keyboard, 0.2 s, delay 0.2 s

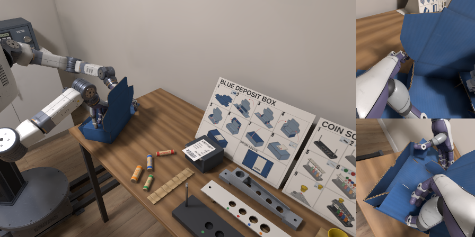R -360 697 940, -4 98 -20, 28 20 94, 23, tips 14 15 125, 22 50 120, 6 54 121, -10 40 66, -21 39 60. L -306 721 1092, -12 61 -79, -99 -14 4, 96, tips 15 36 106, 21 -130 107, 4 -131 108, -13 -131 105, -31 -125 83. Base. Camera 1553, 0 58 81, 100 0 0

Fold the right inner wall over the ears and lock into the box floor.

R> x6 index 0 0 1 ring 0 0 -1 little 0 -1 -2 B 0 0 -0.1
